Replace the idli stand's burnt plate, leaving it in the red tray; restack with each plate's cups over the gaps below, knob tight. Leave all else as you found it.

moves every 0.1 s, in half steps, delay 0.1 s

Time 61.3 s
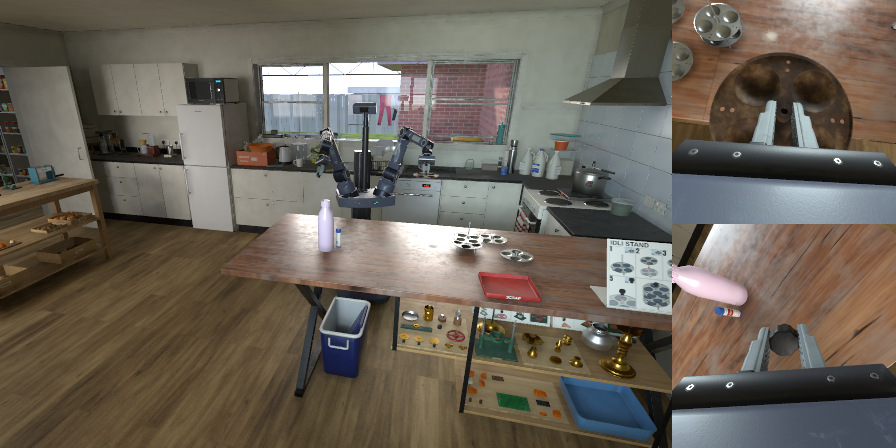C520 R465633858480580443446540574030e474577969 L646631867487573433402500519018e629576980

B474432513
B475433512
L499498502 B476436512
B475436513
B476439512
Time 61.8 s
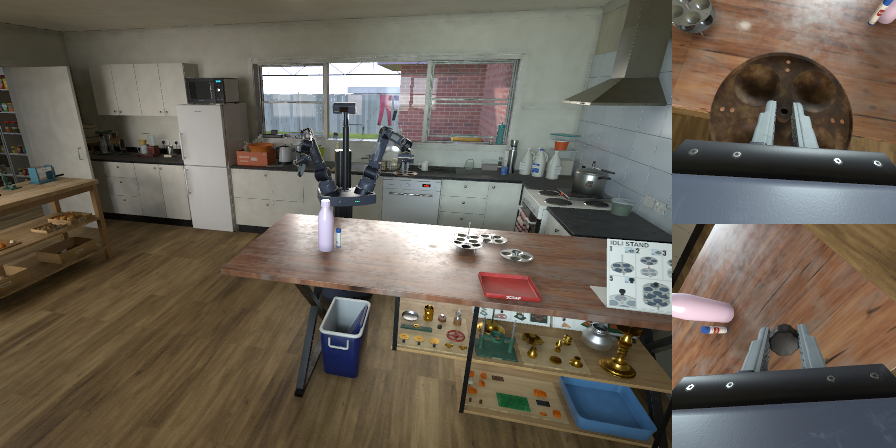C520 R433633863483580442442539571030e437577975 L614631881491573433401500514018e591576993

B476439511
B477441511
B478443511
B480446510
B480447510
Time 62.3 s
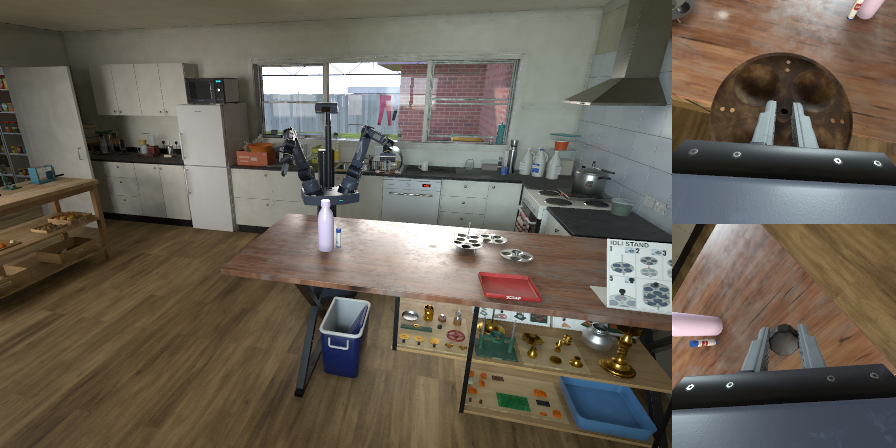C520 R405633867486580441439540569030e404577978 L585631893494573432400500509018e557576999

B481449510
B482454509
B482455509
B484458508
B485460508
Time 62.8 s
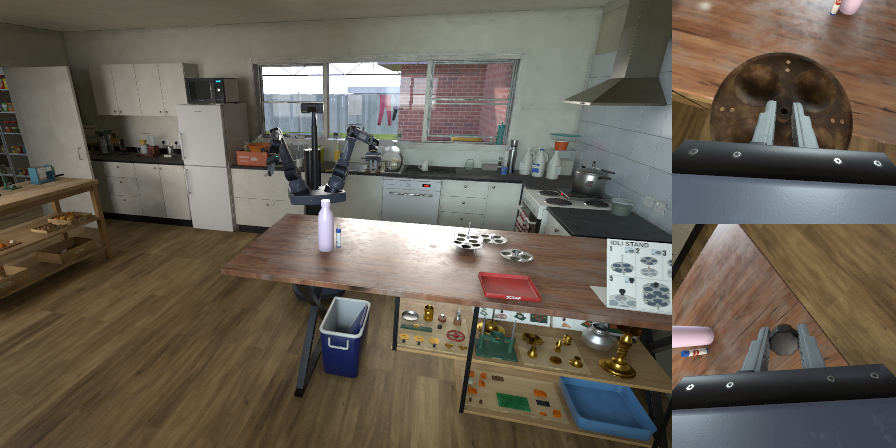C520 R382633868488580441437540566030e377577980 L561631901496573432400500506018e529576999

B486463507
B487467506
B488471506
B489473505
B491475504
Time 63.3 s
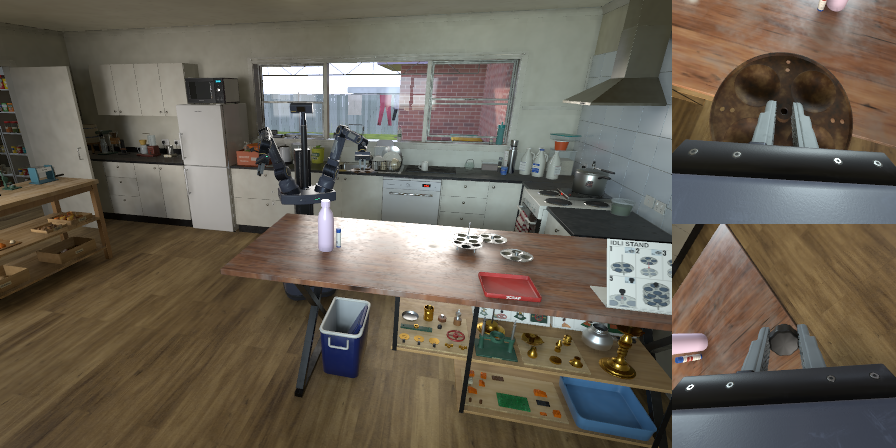C520 R365633869490580441435540565030e357577981 L543631907498573432400500503018e509576999

B493480504
B493483504
B494486503
B496489502
B497493501
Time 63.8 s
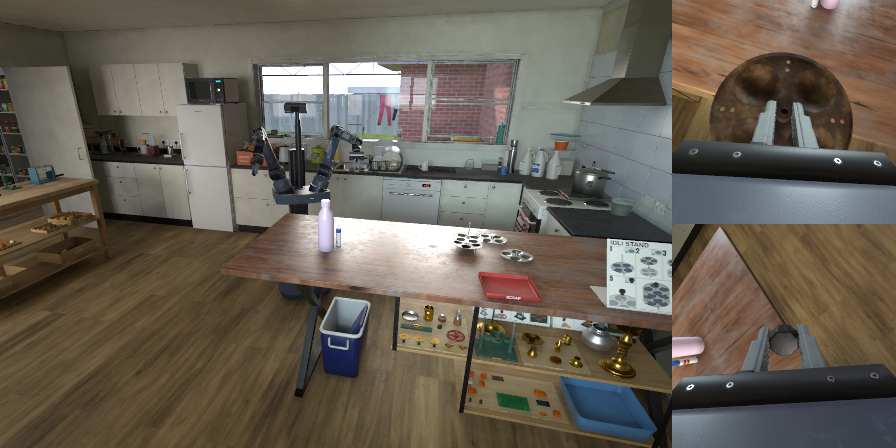C520 R356633869490580441434540564030e346577981 L533631909499573432400500502018e497576999

B498496501
hold
hold
hold
B500498501
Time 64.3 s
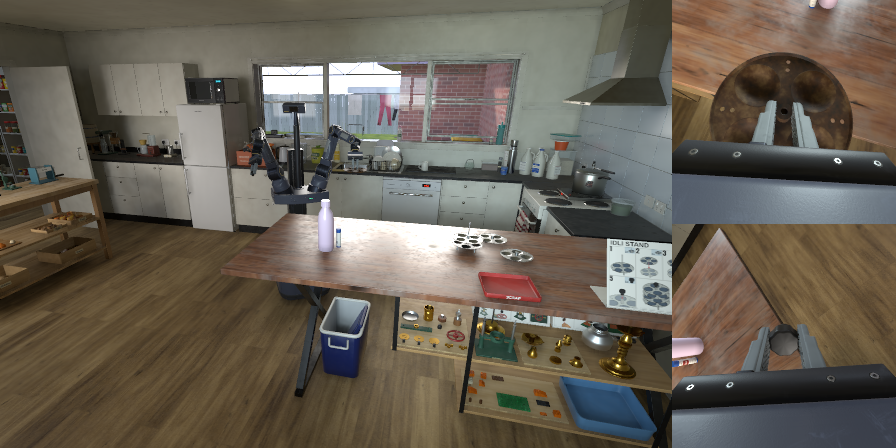C520 R354633869490580440434540564030e344577981 L532631910499573432400500501018e495576999

B500492502
B500483504
B501473507
B501463510
B501454512
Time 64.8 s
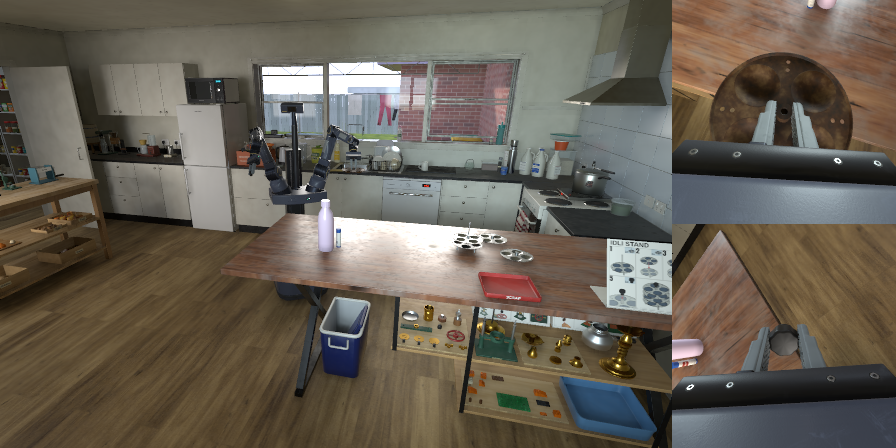C520 R350632867491580440433539563030e338577978 L527631910500573432400500500018e488576999

B502448514
B502442516
B502438516
B502434517
B502433518
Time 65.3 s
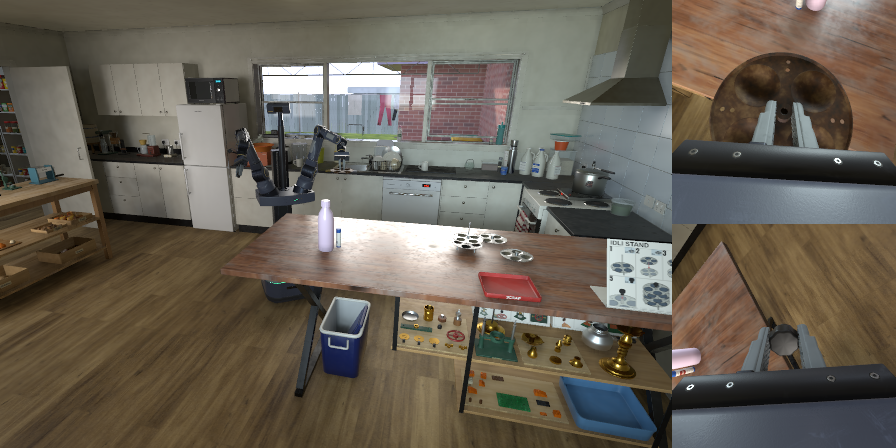C520 R331633854494580440430539559030e313577964 L505631906503573432400500495018e460576999

B502432518
B503434518
B503435518
B502438516
B501445514
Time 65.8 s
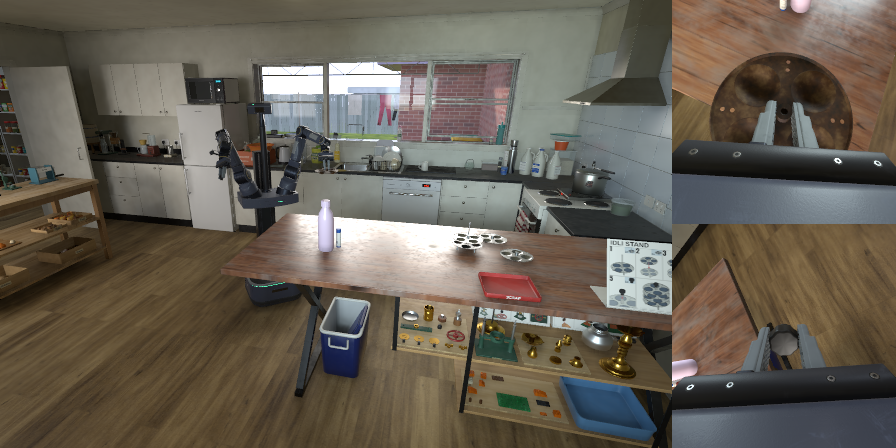C520 R308633836499580440426539554030e282577945 L478631901508573432401500488018e426576999

B501451513
B501460511
B501468509
B501476506
B500486503
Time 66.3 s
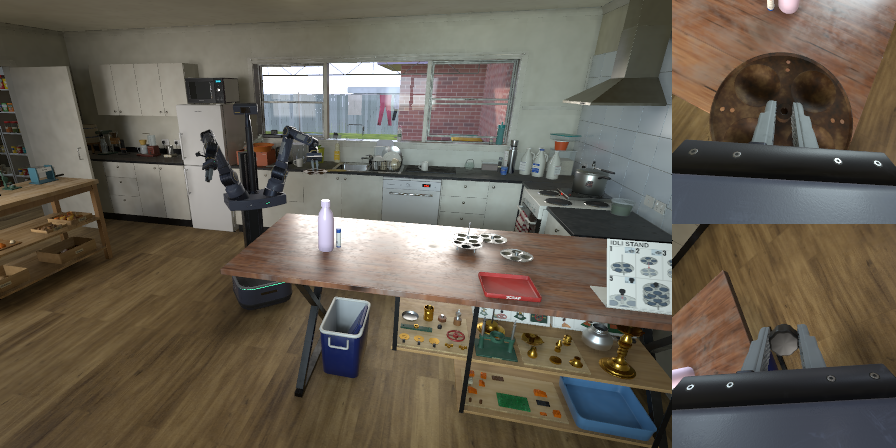C520 R292633824501580440423540551030e262577932 L459631896511573433401500483018e404576995

hold
hold
hold
hold
hold
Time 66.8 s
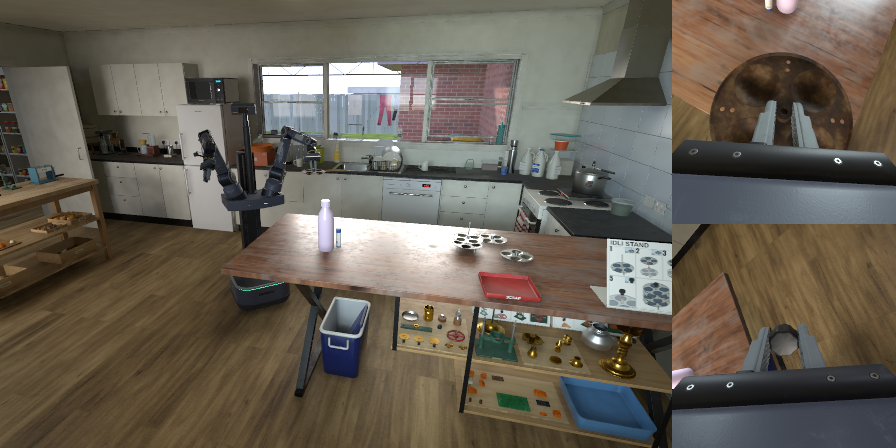C520 R290632822502580440423539550030e260577930 L457631895511573433401500483018e401576994

hold
hold
hold
B501499500
B503496500
B506493501
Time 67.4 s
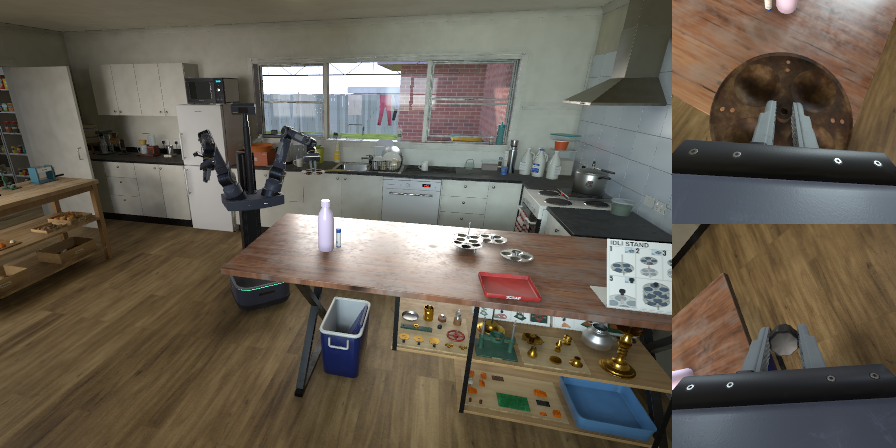C520 R290633822502580440423540550030e260577930 L457631895511573433401500483018e401576994

B508490502
B511487502
B513484502
B516480502
B518477502
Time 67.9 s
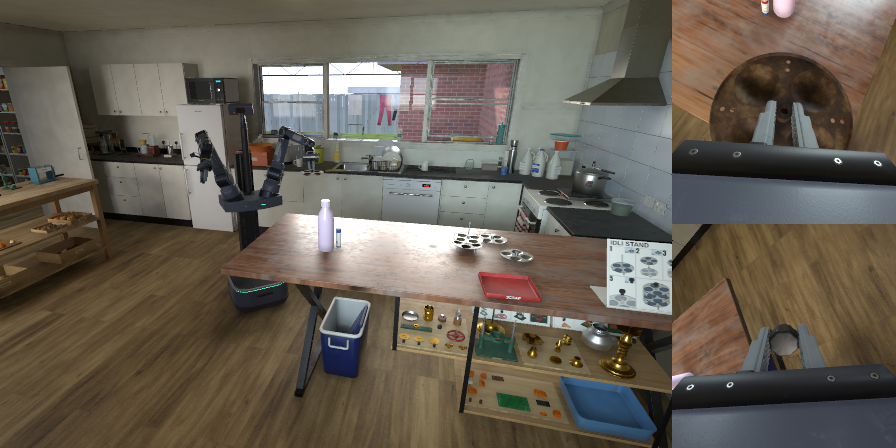C520 R288633814502580440423539550030e257577922 L454631887512573433402500482018e397576987

B521474503
B523472504
B525469504
B527466504
B529464504
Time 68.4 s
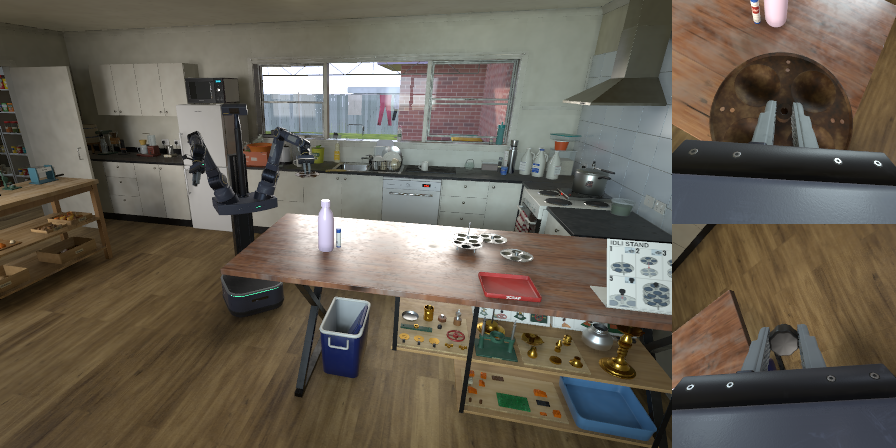C520 R282633795503580440422539549030e250577904 L447631871513573433402500481018e390576971

B531461505
B533458505
B535457505
B537455505
B538453506
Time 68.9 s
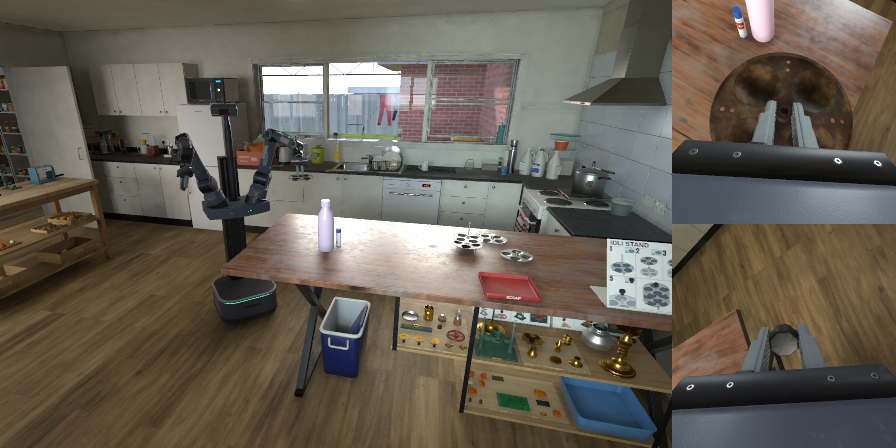C520 R273633768504580440421540547030e240577878 L437631847514573433402500479018e378576947

B540451506
B540450506
B543447506
B544446507
B545445507
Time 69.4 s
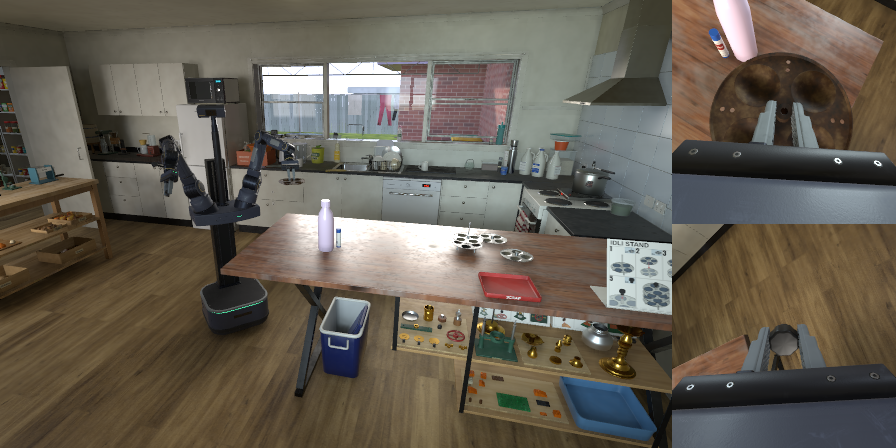C520 R264633735505580440420540545030e228577844 L426631818516573434403500477018e365576917

B546444507
B546444506
B546443507
B547441507
B548441507
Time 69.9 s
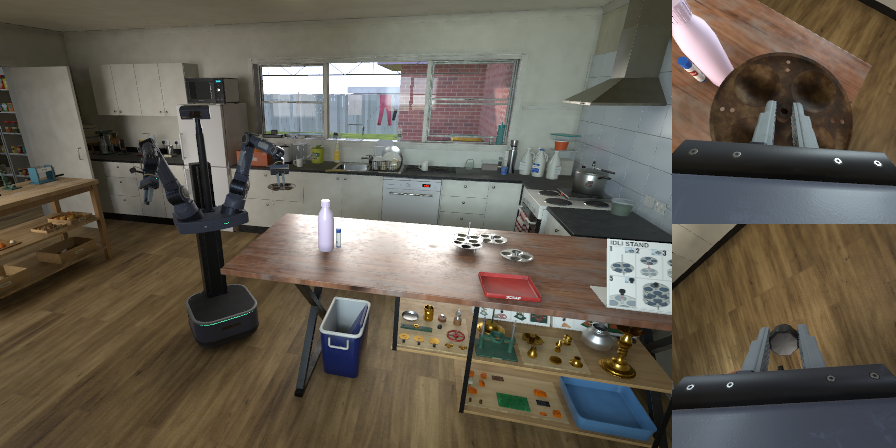C520 R255632697507580440419540543030e216577806 L414631784517573434403500474018e351576882

B547442507
B549440507
B547442507
B547442507
B547442507
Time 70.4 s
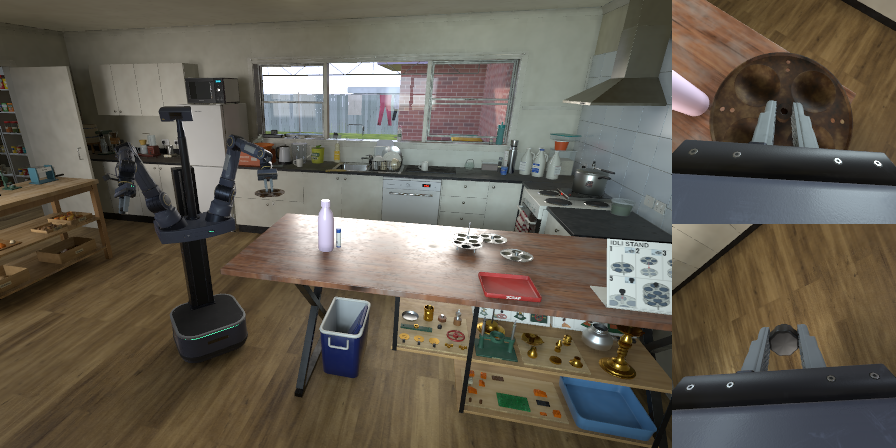C520 R245633657508580440418540541030e204577765 L403631748519573435404500472018e337576844

B546444507
B546444507
B546443507
B544446506
B543448506
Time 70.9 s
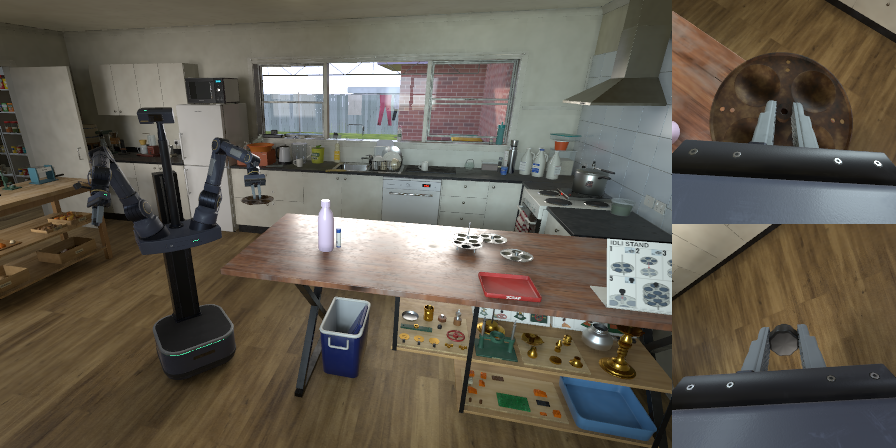C520 R238633618510580441417539539030e193577725 L393631713521573435405500469018e324576808

B542448507
B540449506
B540450506
B538454506
B537455506
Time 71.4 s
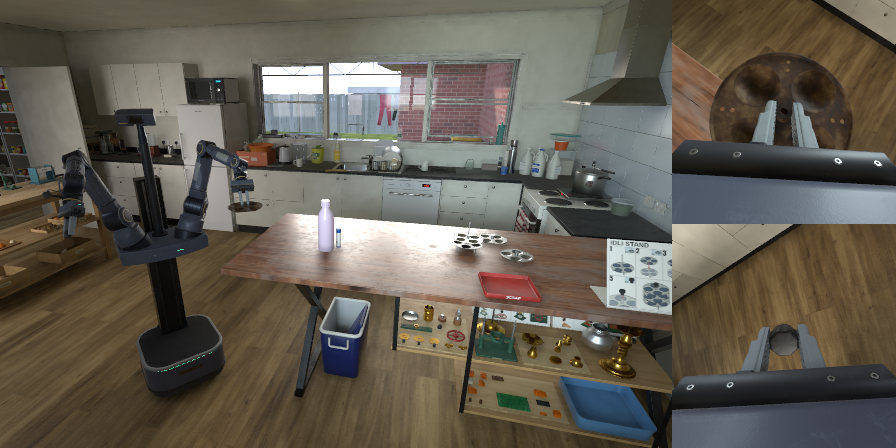C520 R232633584512580441416540537030e185577689 L384631683522573436406500467018e314576775

B535456505
B532461504
B531462504
B529464505
B526467504
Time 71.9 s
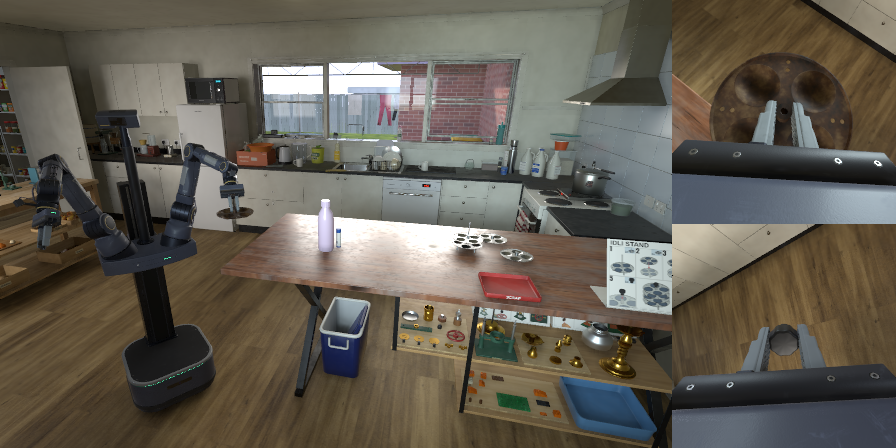C520 R228633557512580441415540535030e179577660 L378631658523573436406500465018e306576748

B525469504
B523472503
B520476503
B517479503
B515481502
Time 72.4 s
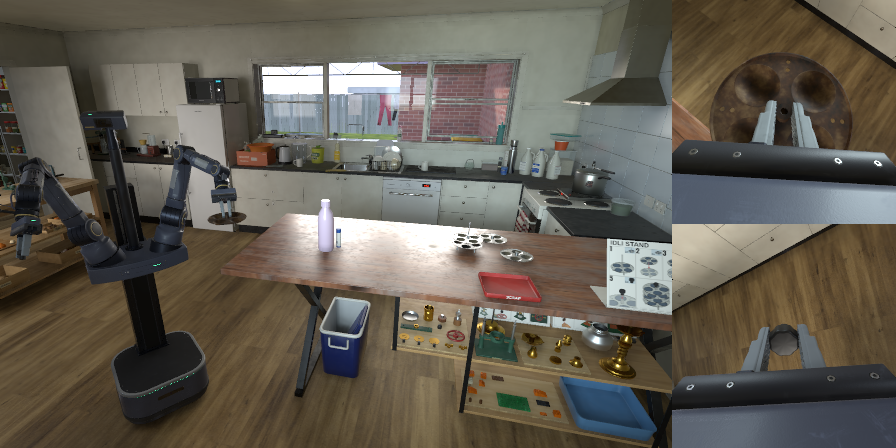C520 R225633537513580441415539534030e175577639 L375631641524573437407500464018e301576729

B512484502
B510488502
B508491501
B505494500
B502497500
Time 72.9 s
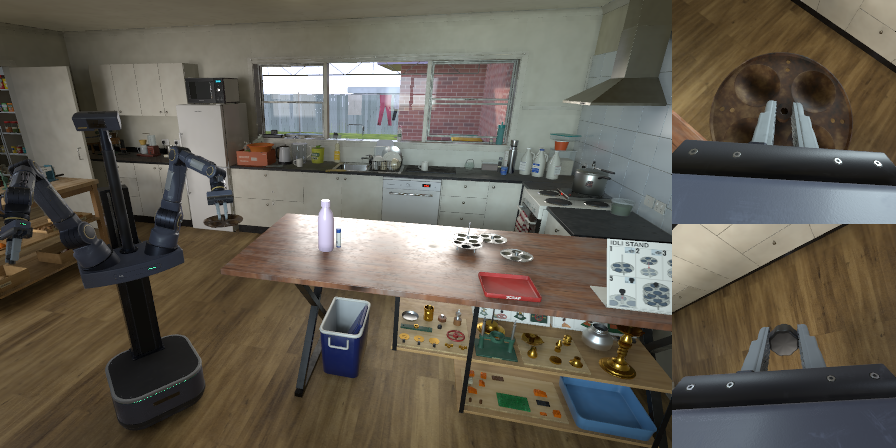C520 R224633529514580441415540534030e173577629 L373631633525573437407500464018e298576720

hold
hold
hold
hold
hold
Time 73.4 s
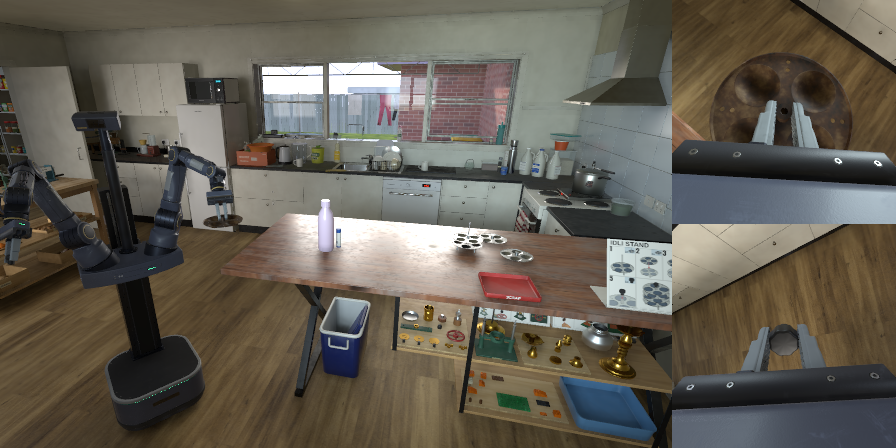C520 R224633528514580441415540534030e173577628 L373631633525573437407500464018e298576719

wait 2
B502500501
B506500502
B510500503
B513501505
B517501507
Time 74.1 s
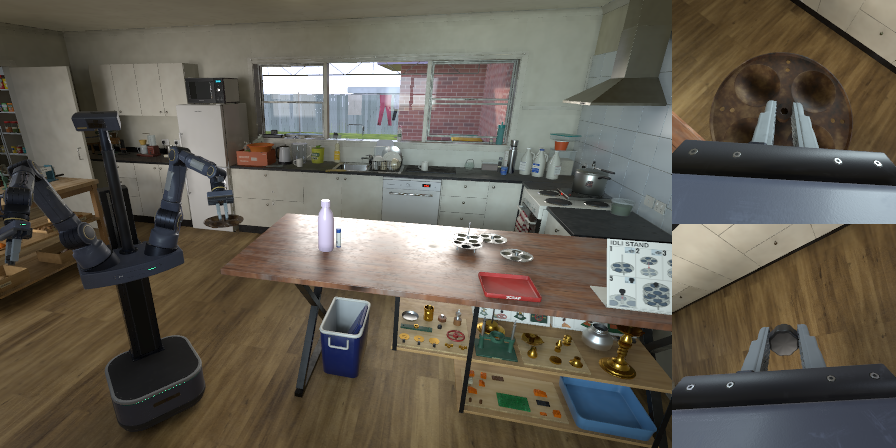C520 R226633527514580441414540533030e174577626 L374631632525573437407500463018e299576717

B521501508
B524501508
B527501510
B531501511
B535501513
